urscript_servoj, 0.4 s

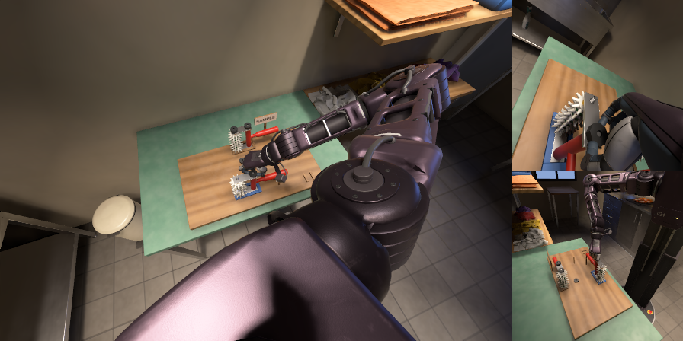R joints 61 80 -107 128 27 -26 40, 331 -220 146, 0 0 -100, 77 64 0, 12, tips 15 22 91, 14 56 91, 6 38 53, -9 35 47, -18 35 43. Torso joints 808. Base. Head -39 62. Camera 100 -45 710, 37 -30 -88, -64 -77 0
servoj([1.0604, 1.4029, -1.8723, 2.2365, 0.4701, -0.4540, 0.6933])
rq_move(216)
set_thumb([0.015, 0.022, 0.091])
set_index([0.014, 0.056, 0.091])
set_middle([0.006, 0.038, 0.053])
set_ring([-0.009, 0.035, 0.047])
set_little([-0.018, 0.035, 0.043])
set_torso([0.808])
set_base([0.000, 0.000, 0.0000])
set_head([-0.6883, 1.0749])

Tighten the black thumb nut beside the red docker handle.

servoj([0.8886, 1.3756, -1.7450, 2.3317, 0.1376, -0.7439, 1.2247])
rq_move(255)
set_thumb([0.016, 0.041, 0.081])
set_index([0.018, 0.038, 0.080])
set_ring([-0.009, 0.034, 0.048])
